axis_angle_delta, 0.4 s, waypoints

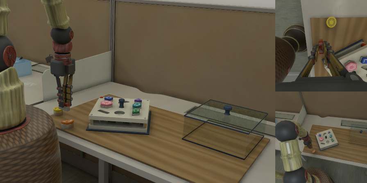R 353 284 104, 0 1 -100, 93 35 0, 16. Base. Camera -144 -891 564, 57 76 -31, 81 -58 4

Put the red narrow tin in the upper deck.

position: 9.1 -7.5 1.4; rotation: -0.36 0.07 -0.93 1.0; gripper: 1.1
base: 0.0 0.0 0.0
